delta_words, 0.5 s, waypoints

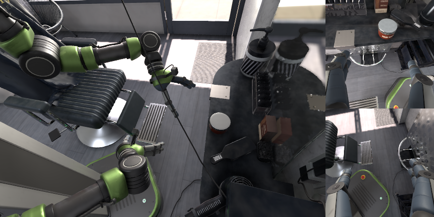R -161 614 262, 18 77 61, 95 2 -31, 126, tips 0 -75 146, 12 74 147, -12 74 147. L 9 521 394, 63 71 -32, -46 0 -89, 126, tips 0 75 145, 12 -74 147, -12 -74 147. Camera 1334, -11 82 56, 99 14 0

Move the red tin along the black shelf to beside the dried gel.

R down 121 tipaway 0 L right 0 tipaway 0
